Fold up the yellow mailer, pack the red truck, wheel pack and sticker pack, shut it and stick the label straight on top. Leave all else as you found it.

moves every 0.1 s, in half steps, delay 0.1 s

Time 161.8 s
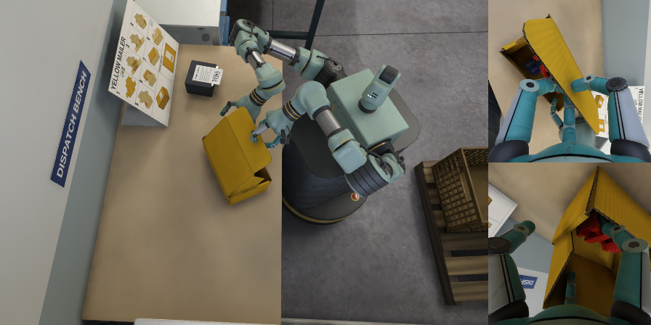C569 R495786393441575469544497410122t500435647i557536648m438540646e507758475 L515757364435569469438428470000t500512632i505497633m495496632e587716321

R457466596502478507500i519504491m487499495 Lt500485490
R422474611503468506500i513500494m486496496
R405476606503462506500i508497497m488494497
R400476590504458504500i505494499m489492498
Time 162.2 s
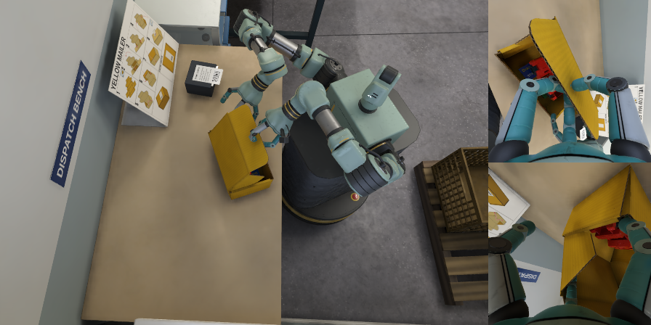C569 R493781405441573465552501414132t500435647i570547642m440542645e511760490 L514757365434569469438427471000t500512632i505497633m495496632e587716322

R398476569504456504500i503487501m491487499
R401474542505454507500i502484502m493485500 Li484510483
R409474513505452507500i501481503m494484501 Lt500484488
R417474486503452508500i501479504m497486502
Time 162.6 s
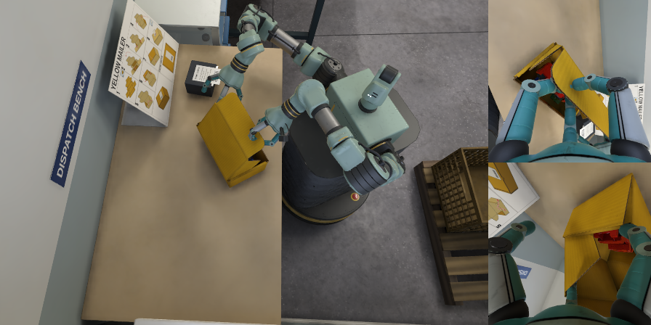C569 R479778415450573454571505430132t500435647i564550641m437543643e516768502 L514758366434569469438427471000t500513634i503498632m493498632e587716323

R428478460503452508500i501480503m498484502
R437480436503452508500i504480502m500484502
R446482414505452510500i505480501m501485501
R454484397505452510500i506481501m502488501
